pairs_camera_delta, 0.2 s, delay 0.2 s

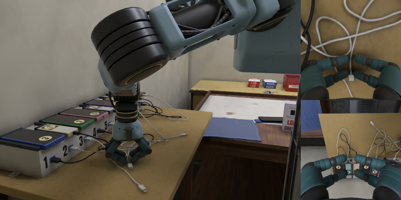R 85 -176 1011, -6 96 27, -36 23 -91, 13, tips 19 -15 109, 19 15 109, -19 15 109, -19 -15 109. L -64 182 739, 0 96 27, 98 -5 19, 10, tips 19 14 107, 19 -12 107, -19 -13 107, -19 13 107. Base. Camera 1199, -1 -97 -24

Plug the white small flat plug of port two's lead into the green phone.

R: position x=+0 y=+0 z=+0 grip=-1 thumb thumb_x=+0 thumb_y=+0 thumb_z=+0 index index_x=+0 index_y=+0 index_z=+0 middle middle_x=+0 middle_y=+0 middle_z=+0 ring ring_x=+0 ring_y=+0 ring_z=+0 | L: position x=+0 y=+2 z=-2 rotation rx=+0.0 ry=+0.0 rz=-0.1 grip=+3 thumb thumb_x=+0 thumb_y=+1 thumb_z=+2 index index_x=+0 index_y=-3 index_z=+3 middle middle_x=+0 middle_y=-2 middle_z=+3 ring ring_x=+0 ring_y=+2 ring_z=+2 | base forward=+0 left=+0 turn_left=+0.0
